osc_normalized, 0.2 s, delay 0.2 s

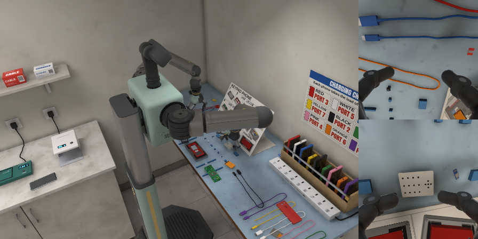R 466 -20 880, 1 29 -96, -11 95 29, 49, tips 0 -34 130, 23 102 129, 0 32 131, -23 99 132. L 438 338 923, 0 1 -100, 100 -1 0, 64, tips 0 41 140, 23 -101 130, 0 -40 141, -23 -103 129. Base. Camera -286 -1141 2066, 29 75 -59, 90 -43 -10

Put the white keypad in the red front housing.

[0.002, 0.016, -0.072, -0.009, 0.000, 0.000, 0.23, 0.000, 0.000, 0.000, 0.000, 0.000, 0.000, 0.000, 0.000, 0.000, 0.000, 0.000, 0.000, 0.000, 0.000, 0.000, 0.000, 0.000, 0.000, -0.01, 0.000, 0.000, 0.000, 0.000, 0.000, 0.000, 0.000, 0.000, 0.000, 0.000, 0.000, 0.000, 0.000, 0.000, 0.000]
